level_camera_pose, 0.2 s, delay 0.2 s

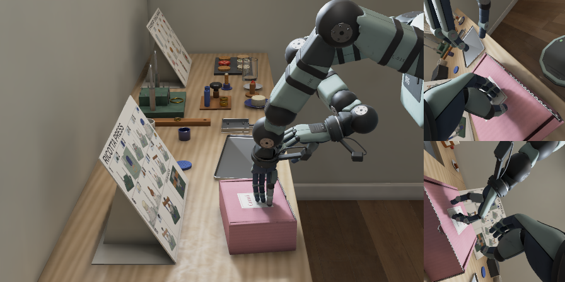R 176 621 1379, -57 79 22, -82 -50 -29, 30, tips 12 18 104, 18 61 105, 3 60 105, -10 61 102. L 120 693 1293, 1 97 -24, 8 -24 -97, 26, tips 12 -21 104, 18 -59 105, 3 -59 105, -11 -58 103. Base. Camera 1638, -1 39 92, 100 2 0
R544655595443579522418450471030t500500500i500500500m500500500r500500500 L530673573501597476508476403026t500500500i500500500m500500500r500500500 B500500500

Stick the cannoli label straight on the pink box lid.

R544655595443579523418450471030 L530674570502597475508475403025i500501500m500501500
